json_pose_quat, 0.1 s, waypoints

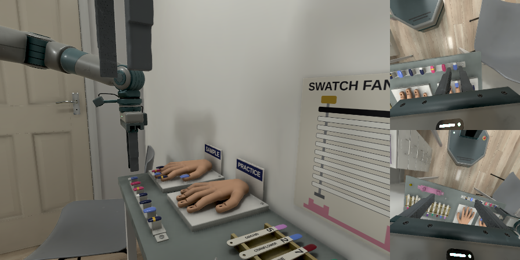R 512 -102 322, 0 0 -100, 0 100 0, 128. L 631 247 68, 1 0 -100, 14 99 0, 24. Camera 426 -408 288, 54 83 -17, 84 -55 0
{"right": {"position": [0.512, -0.102, 0.322], "rotation": [0.001, 0.000, -1.000, 0.001], "gripper": 0.128}, "left": {"position": [0.631, 0.247, 0.068], "rotation": [0.003, 0.072, 0.997, 0.000], "gripper": 0.024}}

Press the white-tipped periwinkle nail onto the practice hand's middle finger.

{"right": {"rotation": [0.000, 0.000, -1.000, 0.000]}, "left": {"position": [0.631, 0.247, 0.069]}}
